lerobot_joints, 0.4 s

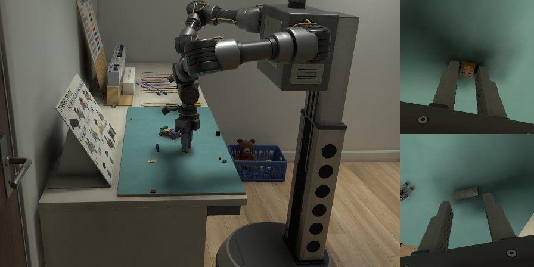R joints 94 45 -123 120 -62 -13 -50, 414 -313 50, 0 0 -100, 52 -86 0, 38. L joints 86 17 -113 105 -67 -9 -36, 455 129 32, 0 0 -100, -54 -84 0, 22. Torso joints 761. Base. Camera 610 1610 668, -13 -92 -36, -99 12 4
{"right_j1.pos": 93.5, "right_j2.pos": 45.5, "right_j3.pos": -122.7, "right_j4.pos": 120.2, "right_j5.pos": -61.8, "right_j6.pos": -12.6, "right_j7.pos": -50.2, "right_grip.pos": 35, "left_j1.pos": 86.3, "left_j2.pos": 16.9, "left_j3.pos": -113.0, "left_j4.pos": 104.6, "left_j5.pos": -67.5, "left_j6.pos": -9.3, "left_j7.pos": -35.9, "left_grip.pos": 20, "t1.pos": 760.8, "forward.pos": 0.0, "left.pos": 0.0, "turn_left.pos": 0.0}

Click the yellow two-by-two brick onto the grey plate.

{"right_j1.pos": 93.5, "right_j2.pos": 45.5, "right_j3.pos": -122.7, "right_j4.pos": 120.2, "right_j5.pos": -61.8, "right_j6.pos": -12.6, "right_j7.pos": -50.2, "right_grip.pos": 35, "left_j1.pos": 85.8, "left_j2.pos": 16.8, "left_j3.pos": -113.2, "left_j4.pos": 104.0, "left_j5.pos": -67.2, "left_j6.pos": -9.6, "left_j7.pos": -36.4, "left_grip.pos": 20, "t1.pos": 760.8, "forward.pos": 0.0, "left.pos": 0.0, "turn_left.pos": 0.0}
